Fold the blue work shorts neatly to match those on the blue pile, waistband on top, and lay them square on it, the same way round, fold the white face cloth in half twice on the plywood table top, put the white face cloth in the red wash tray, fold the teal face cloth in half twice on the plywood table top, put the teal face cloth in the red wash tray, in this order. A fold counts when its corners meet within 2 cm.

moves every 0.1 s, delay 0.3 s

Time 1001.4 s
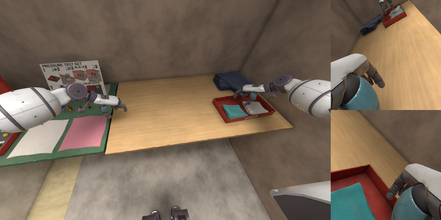C551 R647657403496600505436494576046t521512653i521603655m508554593e663570277 L426648365504600503411505455053t522492654i521391655m509446593e343569260

R500498498499506500500e504491496
R499498498500506500500
R499497499500506499500
R499498499499506499500
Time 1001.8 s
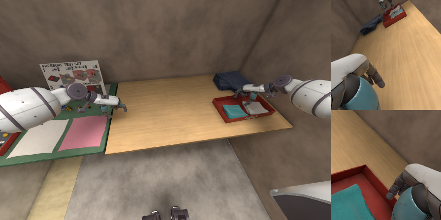C551 R647656403496600504442494582046t521512653i521603655m508554593e665568275 L426648365504600503411505455053t522492654i521391655m509446593e343569260

R499498499499506500500
R499499499500506500500
R499498498500506500500
R499498498499506500500
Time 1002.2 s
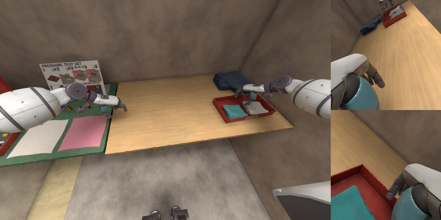C551 R647655402497600504450495586046t521512653i521603655m508554593e666565273 L426648365504600503411505455053t522492654i521391655m509446593e343568260

R500498499499506500500
R500498499500505500500
R499498499500506499500
R499499499500506499500
